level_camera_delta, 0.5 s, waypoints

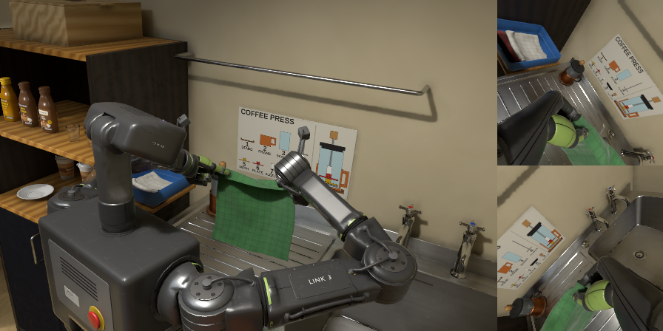R 130 504 1039, -41 48 78, 88 42 20, 0, tips 13 38 125, 17 51 126, 7 45 63, -10 43 56, -22 42 51. L -48 506 1108, 91 36 21, 37 -43 -82, 0, tips 15 -35 125, 17 -47 124, 7 -45 63, -10 -43 56, -22 -42 51. Base. Camera 832, 2 40 92, 100 -4 0

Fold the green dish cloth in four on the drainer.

R499565504493496503500t504518494i503484494m500499501r500500500l500499501 L497564499492498502500t501482494i503515493m500500501r500500500l501501501 B500500500
